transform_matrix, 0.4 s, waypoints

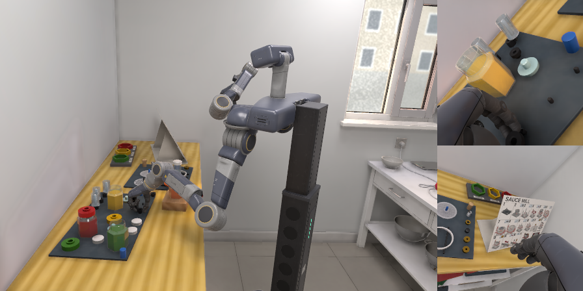R 416 -264 402, 0 0 -100, 100 0 0, 96, tips 15 -12 123, 21 106 124, 4 106 125, -13 107 122, -28 104 102. L 476 331 28, 0 0 -100, -97 -26 0, 21, tips 15 -26 124, 24 -61 126, 7 -62 125, -10 -40 66, -21 -39 59. Base. Camera -458 1273 739, 49 -82 -30, -85 -52 6
right matrix: 0.000 1.000 -0.002 0.416 1.000 0.000 -0.001 -0.264 -0.001 -0.002 -1.000 0.402; gripper: 0.096; thumb: 0.015 -0.012 0.123; index: 0.021 0.106 0.124; middle: 0.004 0.106 0.125; ring: -0.013 0.107 0.122; little: -0.028 0.104 0.102
left matrix: 0.258 -0.966 0.002 0.476 -0.966 -0.258 0.002 0.331 -0.002 -0.003 -1.000 0.028; gripper: 0.021; thumb: 0.015 -0.026 0.124; index: 0.024 -0.061 0.126; middle: 0.007 -0.062 0.125; ring: -0.010 -0.040 0.066; little: -0.021 -0.039 0.059
base: 0.000 0.000 0.000

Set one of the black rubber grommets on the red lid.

right matrix: 0.000 1.000 -0.003 0.416 1.000 0.000 -0.002 -0.264 -0.002 -0.003 -1.000 0.402
left matrix: 0.271 -0.963 0.001 0.476 -0.963 -0.271 0.001 0.334 -0.001 -0.001 -1.000 0.032; gripper: 0.000; thumb: 0.017 -0.046 0.119; index: 0.023 -0.053 0.123; middle: 0.005 -0.055 0.122; ring: -0.010 -0.040 0.062; little: -0.020 -0.039 0.056
